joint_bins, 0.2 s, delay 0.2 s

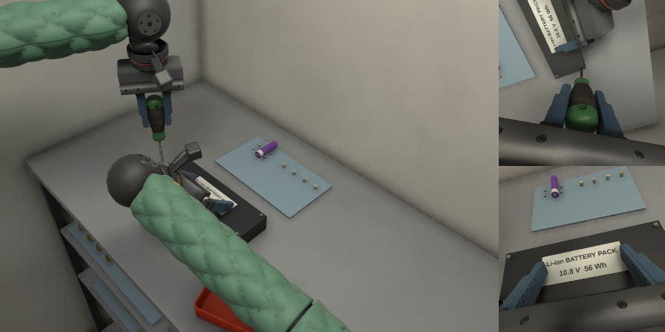R joints 38 20 -58 97 -8 -99 85, 826 -86 56, 61 -44 -65, -59 -81 0, 100. L joints 74 24 -80 83 75 -92 -101, 871 22 193, 0 0 -100, -35 94 0, 32. Torso joints 843. Base. Camera 208 -237 698, 74 8 -67, 14 -99 4

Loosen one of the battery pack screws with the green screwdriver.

128 128 128 128 128 128 128 233 123 126 136 128 122 123 211 0 128 128 128 128
